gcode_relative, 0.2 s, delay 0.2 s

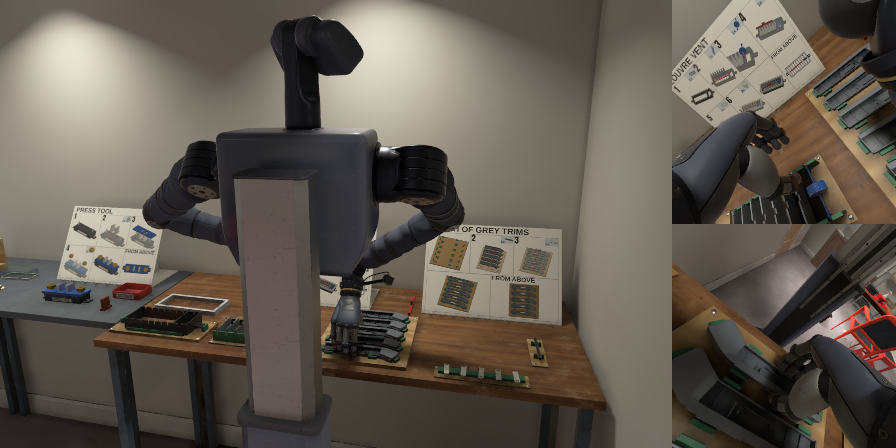R 308 -38 27, 0 0 -100, -100 -5 0, 32, tips 15 24 124, 22 70 126, 4 70 125, -12 69 122, -28 68 110. L 380 150 122, 0 0 -100, -100 4 0, 44, tips 15 -18 124, 21 -76 125, 4 -76 125, -13 -77 122, -28 -79 109. Base. Camera -929 -317 705, 94 24 -25, 25 -97 -2

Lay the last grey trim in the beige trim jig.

T1 G91 G1 X0.0 Y0.0 Z0.0 A0.0 B0.0 C0.0 S41.3
T1 M100 (thumb) -0.1 -3.3 0.0
T1 M100 (index) -0.1 3.3 0.0
T1 M100 (middle) 0.0 2.4 0.2
T1 M100 (ring) 0.0 3.2 0.0
T1 M100 (little) 0.0 3.0 0.0
T2 G91 G1 X0.0 Y0.0 Z0.0 A0.0 B0.0 C0.0 S44.2
